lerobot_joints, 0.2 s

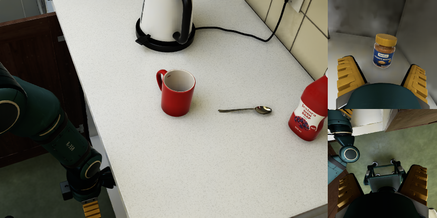R joints -32 56 -19 115 -9 18 29, 464 -25 231, 0 0 -100, 0 -100 0, 87. L joints 40 109 38 73 -43 -60 130, 686 103 77, 99 -5 -10, -5 -100 0, 87. Torso joints 45. Camera 414 -500 1143, 29 59 -76, 93 -36 7
{"right_j1.pos": -32.3, "right_j2.pos": 56.3, "right_j3.pos": -19.4, "right_j4.pos": 114.6, "right_j5.pos": -8.9, "right_j6.pos": 18.1, "right_j7.pos": 28.9, "right_grip.pos": 100, "left_j1.pos": 40.0, "left_j2.pos": 108.5, "left_j3.pos": 38.2, "left_j4.pos": 73.4, "left_j5.pos": -43.1, "left_j6.pos": -60.1, "left_j7.pos": 130.3, "left_grip.pos": 100, "t1.pos": 44.7}

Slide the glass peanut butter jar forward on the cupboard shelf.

{"right_j1.pos": -32.2, "right_j2.pos": 56.4, "right_j3.pos": -19.3, "right_j4.pos": 114.5, "right_j5.pos": -8.9, "right_j6.pos": 18.0, "right_j7.pos": 28.9, "right_grip.pos": 100, "left_j1.pos": 39.9, "left_j2.pos": 108.5, "left_j3.pos": 38.0, "left_j4.pos": 73.3, "left_j5.pos": -43.0, "left_j6.pos": -60.1, "left_j7.pos": 130.4, "left_grip.pos": 100, "t1.pos": 45.7}
